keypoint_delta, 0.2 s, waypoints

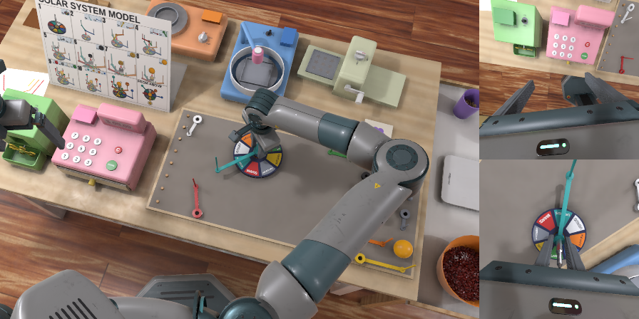R 48 1122 482, -1 100 0, -46 -1 89, 28. L -495 873 390, 0 100 0, 100 0 4, 128. Base. Camera 1177, -1 93 37, 100 1 0

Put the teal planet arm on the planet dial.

R500501500496501508505501491 L500500500 B500500500
